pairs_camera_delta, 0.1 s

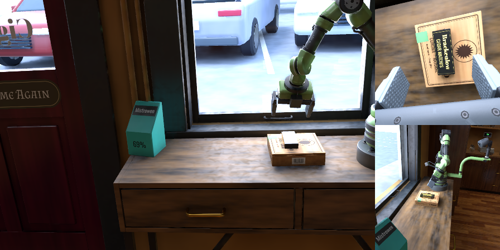R 319 -46 1270, 4 66 75, 100 4 -8, 94. Camera 575, -7 -94 -34

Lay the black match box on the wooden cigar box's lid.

position x=-1 y=-7 z=-6 rotation rx=-0.1 ry=-0.8 rz=+0.6
